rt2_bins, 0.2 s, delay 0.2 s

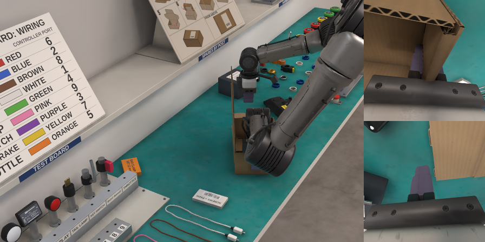R 490 -396 857, 0 0 -100, -35 94 0, 0. L 338 -1 839, 0 -1 -100, -36 93 -1, 9. Base. Camera -33 1323 1816, 37 -78 -51, -91 -40 -5

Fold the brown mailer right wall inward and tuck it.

0 126 127 128 128 128 128 255 128 128 128 128 128 128 235 128 128 128
